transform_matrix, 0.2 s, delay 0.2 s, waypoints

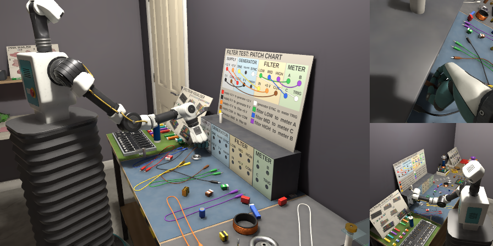R 553 -436 37, 37 21 -90, -34 -88 -34, 0, tips 17 35 105, 19 56 108, 7 45 63, -10 43 56, -22 42 51. Base. Camera -493 -1337 637, 68 67 -32, 69 -72 -3
matrix: 0.864 -0.340 0.372 0.553 -0.435 -0.876 0.209 -0.436 0.255 -0.342 -0.904 0.037; gripper: 0.000; thumb: 0.017 0.035 0.105; index: 0.019 0.056 0.108; middle: 0.007 0.045 0.063; ring: -0.010 0.043 0.056; little: -0.022 0.042 0.051
base: 0.000 0.000 0.000

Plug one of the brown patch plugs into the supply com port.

matrix: 0.860 -0.344 0.377 0.555 -0.440 -0.875 0.204 -0.435 0.259 -0.341 -0.903 0.038; thumb: 0.020 0.048 0.099; index: 0.022 0.043 0.099; ring: -0.010 0.042 0.056; little: -0.022 0.042 0.050
base: 0.000 0.001 0.001
